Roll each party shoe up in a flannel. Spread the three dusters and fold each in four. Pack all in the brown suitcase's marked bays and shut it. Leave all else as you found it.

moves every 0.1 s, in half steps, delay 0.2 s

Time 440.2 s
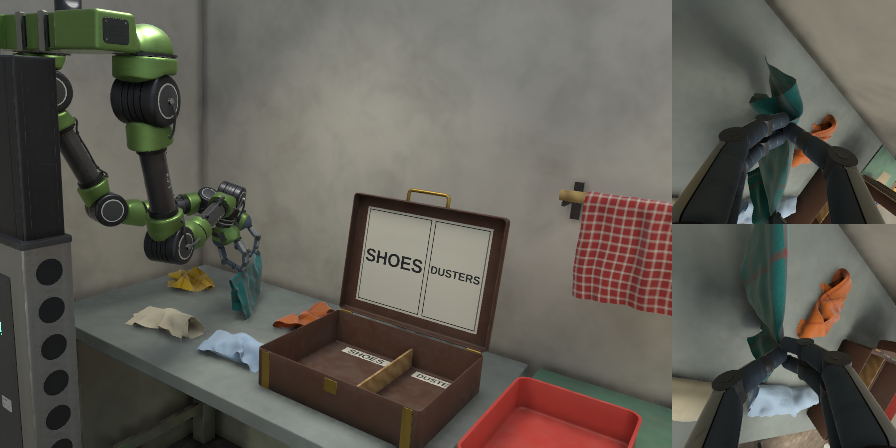C513 R433646695544590498590456495000t500495645i512504646m488504646e397606615 L435646741544590498589456496000t500508645i512497647m488495646e330600685

R552500502500480490500 L520502500502480491500
R547502501500482490500 L516502499502480491500
R542502502501484493500 L516502499501482493500
R534502501501486496500 L513502500501486496500
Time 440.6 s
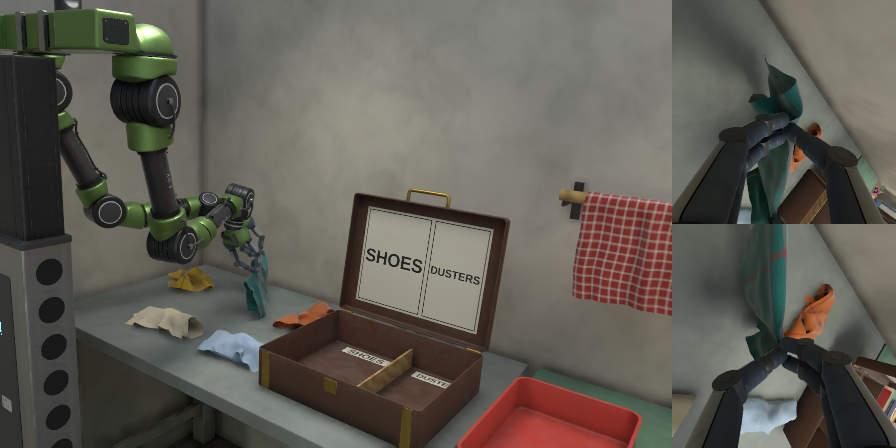C513 R443646695550587504586450507000t500495645i512504646m488504646e399606616 L439646741550587504586450507000t500508645i512497647m488495646e330601683

R523500500 L508500499501490496500
R511500499500496497500 L504498498501496498500
R501500498
hold
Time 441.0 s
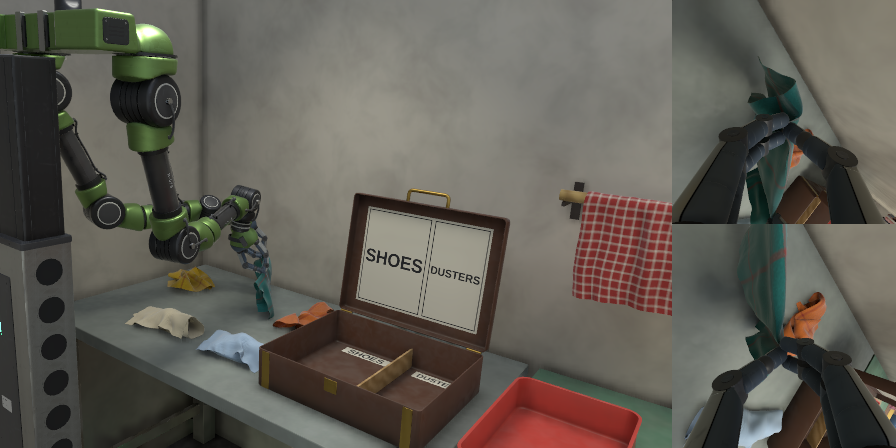C513 R449646696551585508584448513000t500495645i512504646m488504646e400606616 L442647741552585508584447513000t500508645i512497647m488495646e330601681

hold
hold
hold
L497498500
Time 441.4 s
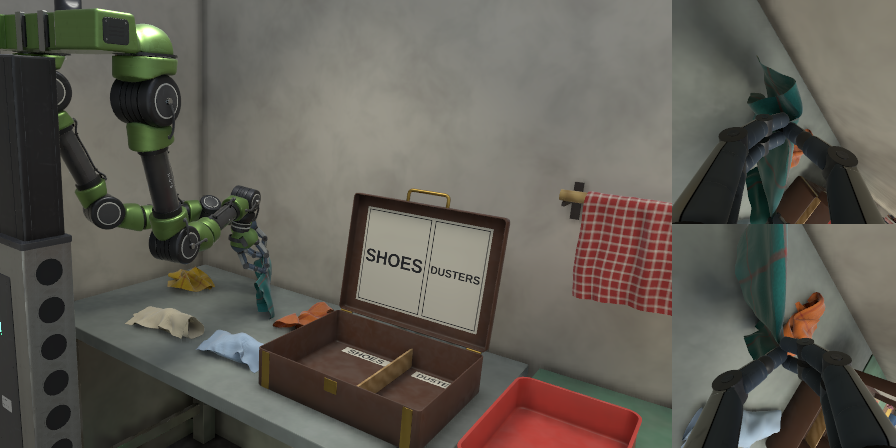C513 R449647696552585508584447513000t500495645i512504646m488504646e400606616 L442647741552585509584447513000t500508645i512497647m488495646e330601681

hold
hold
hold
hold
hold
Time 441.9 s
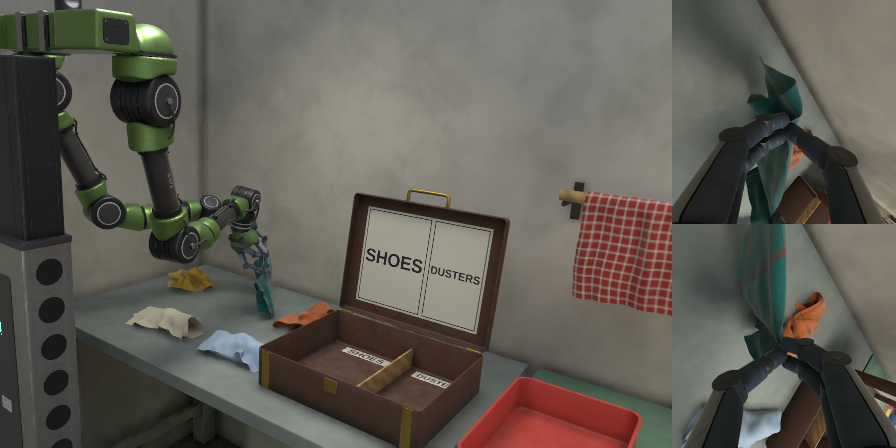C513 R449647696552585508584447513000t500495645i512504646m488504646e400606616 L442647742552585509584447513000t500508645i512497647m488495646e330601681

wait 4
L498498499503496502500
L498500499508494506500
L500500497515492509500
L500498497520490513500
L501498496523488516500
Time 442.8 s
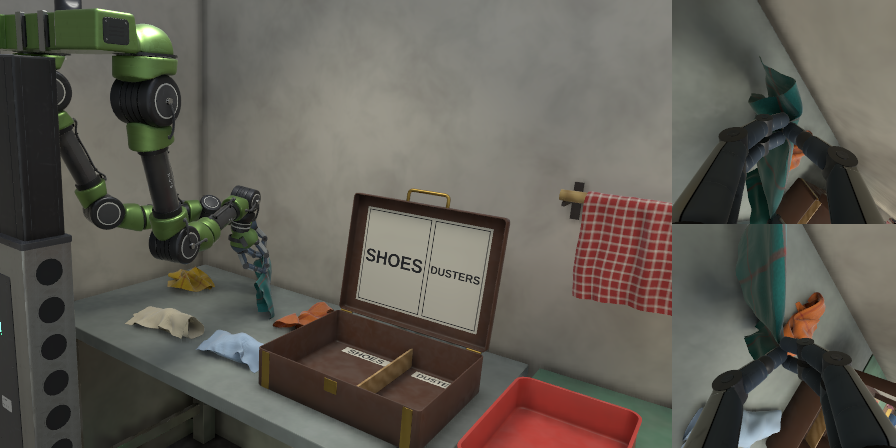C513 R449647696552585508584447513000t500495645i512504646m488504646e400606616 L442647742550586511585448514000t500508645i512497647m488495646e330601681

L501498496523486516500
L501500496523486516500
R498500499502498501500 L500498497523486516500
L500498497520488513500
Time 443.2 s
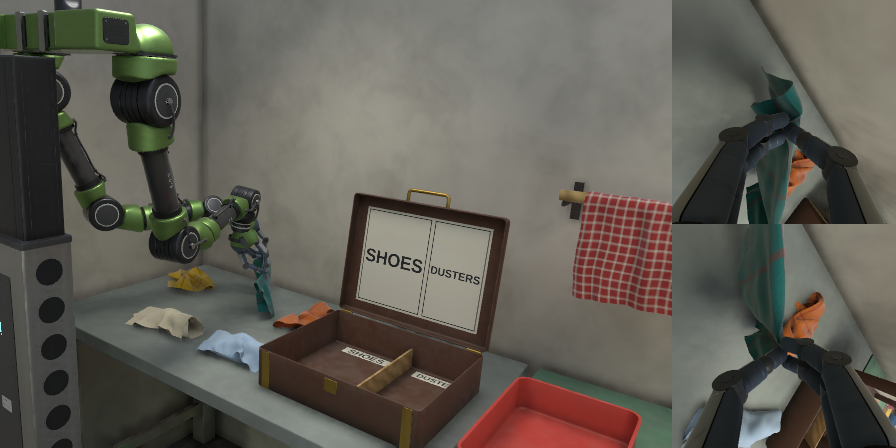C513 R449647696552585508584447513000t500495645i512504646m488504646e400606616 L442647741542587524588454513000t500508645i512497647m488495646e330602678

L500498497517490511500
hold
L498498499
hold
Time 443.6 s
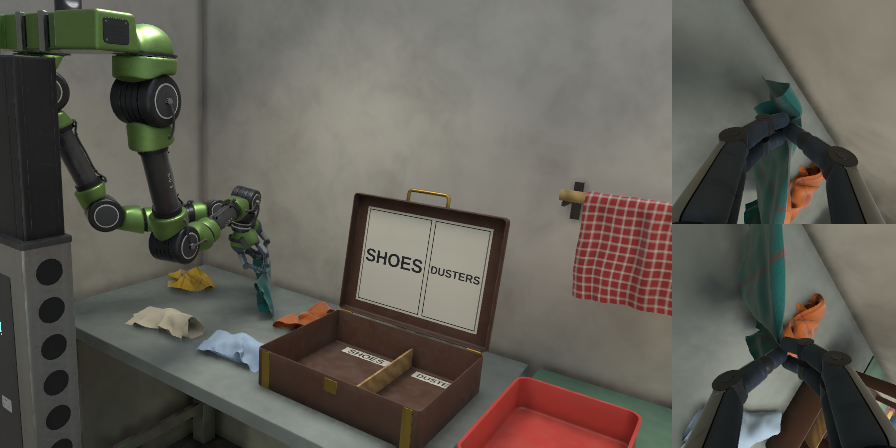C513 R449647696551585509584448514000t500495645i512504646m488504646e400606616 L442647741532587538590460515000t500508645i512497647m488495646e332602676

hold
hold
R492504497500502497500 L491502498
R485508493499502494500 L485506496497502500500
R478512493499502492500 L478510496496502499500
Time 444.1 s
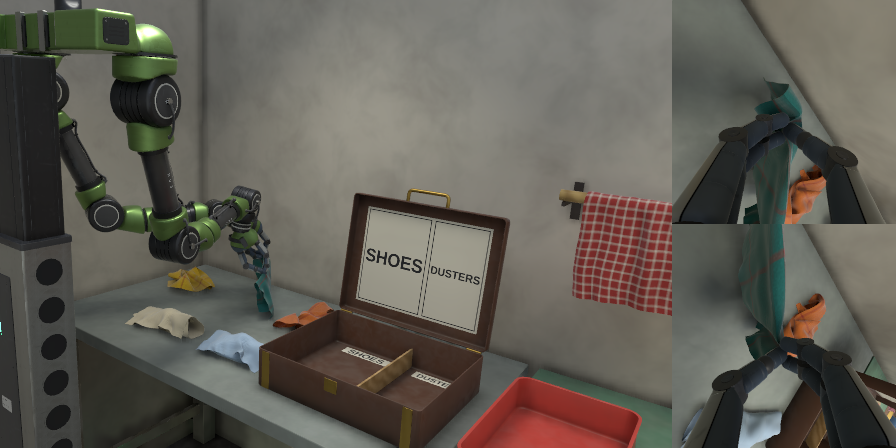C513 R449647696551585509584448514000t500495645i512504646m488504646e400606616 L442647741531586540591461515000t500508645i512497647m488495646e332602675

R475512493500500490500 L477512497495502496500
R474514495502500491500 L474514498495502496500
R472516494502500491500 L472516496
R471518495501500493500 L471518495497502498500
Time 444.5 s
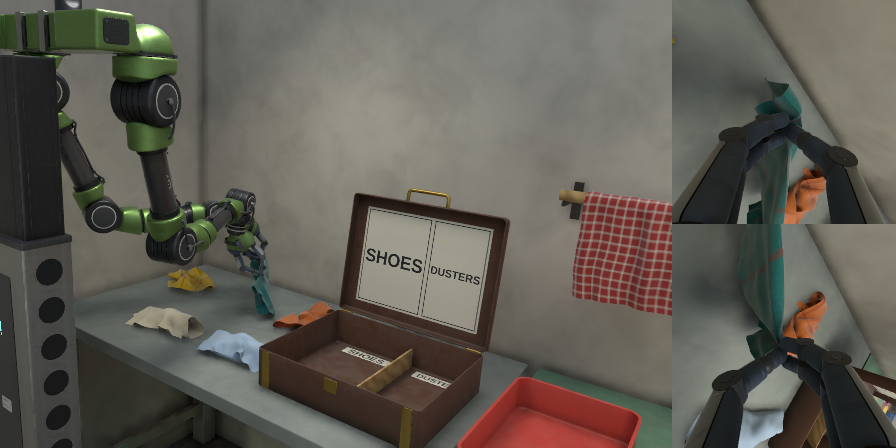C513 R446649695555583508582444513000t500495645i512504646m488504646e398606614 L439648741532587538591461515000t500508645i512497647m488495646e330603675

R469520494501500493500 L468518496495502496500
R466522494 L465520496495502496500
R465522493 L465520496494502495500
R465522493 L466522494494504495500
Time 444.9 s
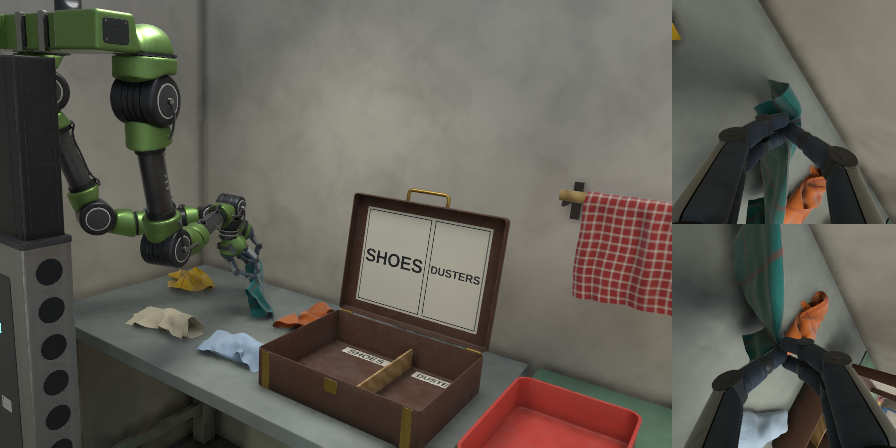C513 R442652695559580509579441513000t500495645i512504646m488504646e396607611 L434652740534587535590459514000t500508645i512497647m488495646e326604673

R466522492500500503500 L464522495494504495500
R466524492501500506500 L464524495495504496500
R465524493500500510500 L462526493495502496500
R462526493497500513500 L464526495494502495500
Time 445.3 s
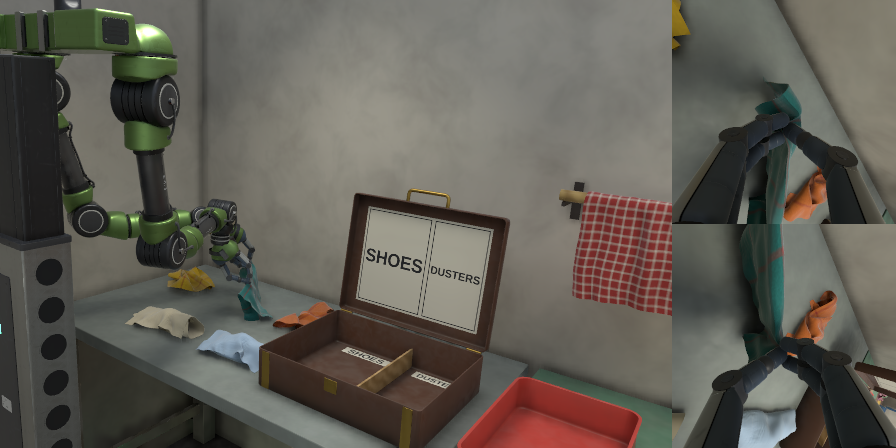C513 R436656694559580509579440513000t500495645i512504646m488504646e394608608 L429656739537588531589457514000t500508645i512497647m488495646e321606672

R462526493496500515500 L462526493494502495500
R463526492498500516500 L461526495494504495500
R465526493498500516500 L459528494494504495500
R463528492499500514500 L462528493494504495500
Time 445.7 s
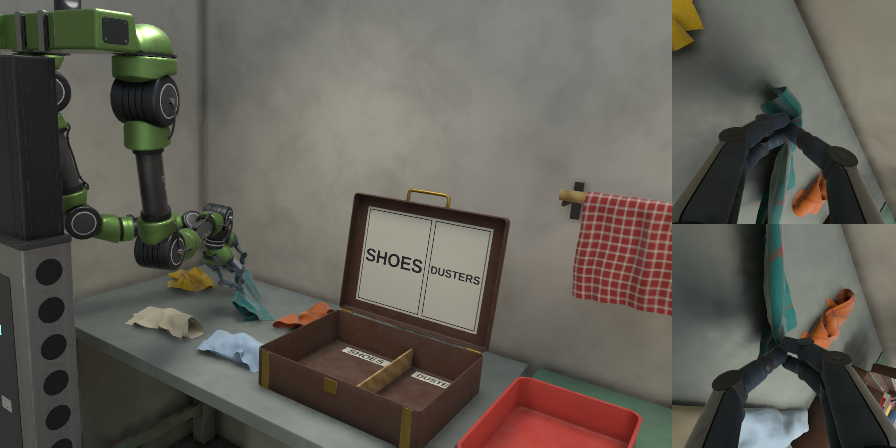C513 R430661693554584508583446513000t500495645i512504646m488504646e394608607 L422660738540588527588456514000t500508645i512497647m488495646e316607670

R463528492499500512500 L462528493494504495500
R463530492 L462528493492504497500
R465530493 L464530495492504497500
R465530493501498498500 L464530495494502495500
